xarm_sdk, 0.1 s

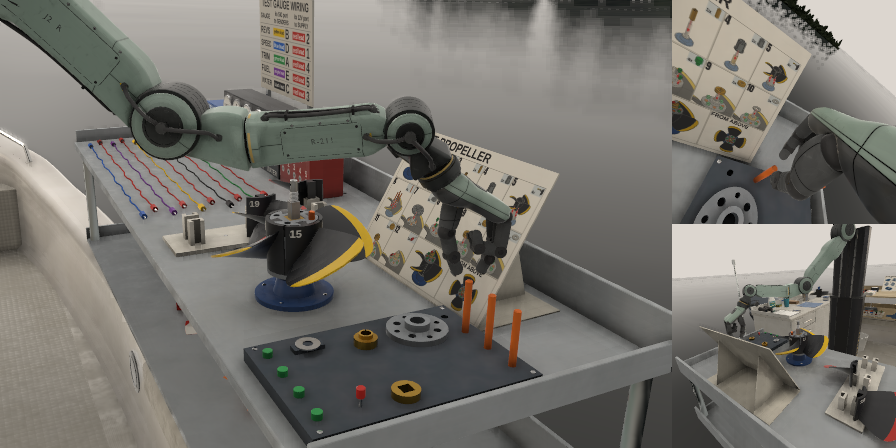R 750 -315 1022, -1 1 -100, 97 -26 -1, 11, tips 20 35 148, 21 78 150, 8 53 89, -13 48 79. Base. Camera 69 -1185 1466, 43 84 -33, 89 -45 1
arm.set_servo_cartesian([750.4, -314.7, 1022.4, -179.3, -0.6, 75.1])
arm.set_gripper_position(81)
arm.move_thumb(19.6, 35.1, 148.3)
arm.move_index(20.9, 77.7, 150.1)
arm.move_middle(8.3, 52.5, 89.2)
arm.move_ring(-13.3, 48.0, 79.4)
base.move(0.0, 0.0, 0.0)

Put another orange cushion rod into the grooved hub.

arm.set_servo_cartesian([752.0, -315.3, 1002.7, -180.1, 0.1, 75.0])
arm.set_gripper_position(80)
arm.move_thumb(19.7, 34.9, 148.4)
arm.move_index(20.4, 78.0, 149.9)
arm.move_middle(8.3, 52.2, 88.9)
arm.move_ring(-13.3, 48.4, 79.0)
